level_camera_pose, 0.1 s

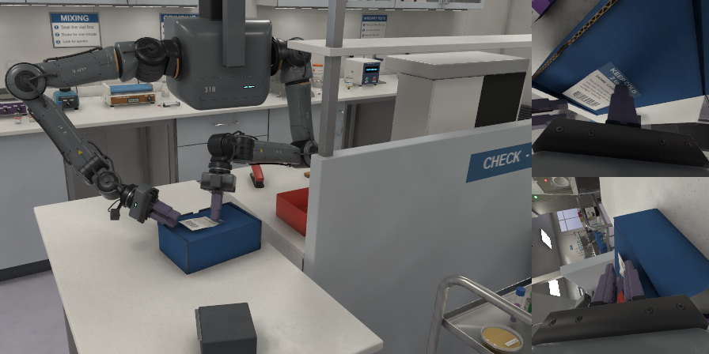R -238 602 1220, 90 34 -28, -32 94 11, 16. L -128 614 1274, -6 88 -47, 99 0 -13, 0. Base. Camera 725, 1 36 93, 100 -3 0
R440650555590534472468594511016 L468654569494588453599500487000 B500500500

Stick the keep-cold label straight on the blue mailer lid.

R434646555590534472468594511024 L468655569494589454599500487000
